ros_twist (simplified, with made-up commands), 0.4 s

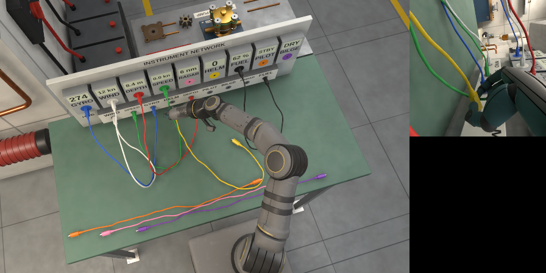R 615 116 70, 57 15 -81, -1 98 17, 4, tips 14 26 91, 15 47 92, 6 37 53. Base. Camera 71 149 1181, 35 -10 -93, -29 -96 -1

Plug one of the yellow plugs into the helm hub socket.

twist: {linear: {x: 0.019, y: -0.003, z: 0.000}, angular: {x: -0.02, y: 0.18, z: 0.06}}
gripper: {position: 0.000}
thumb: {thumb_x: 0.000, thumb_y: 0.000, thumb_z: 0.000}
index: {index_x: 0.000, index_y: 0.000, index_z: 0.000}
middle: {middle_x: 0.000, middle_y: 0.000, middle_z: 0.000}
cmd_vel: {linear: {x: 0.000, y: 0.000}, angular: {z: 0.000}}
